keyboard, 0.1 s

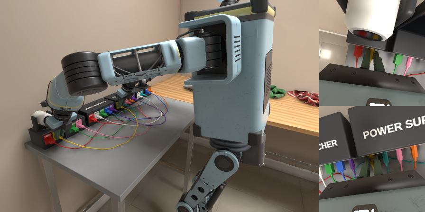R -222 469 1092, -37 91 20, 49 0 87, 11. L -426 469 731, -36 91 21, 49 -1 87, 11. Base. Camera 1320, 1 39 92, 100 -4 0

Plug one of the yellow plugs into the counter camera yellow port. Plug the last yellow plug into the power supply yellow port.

R> f1 z15 L> f1 z15
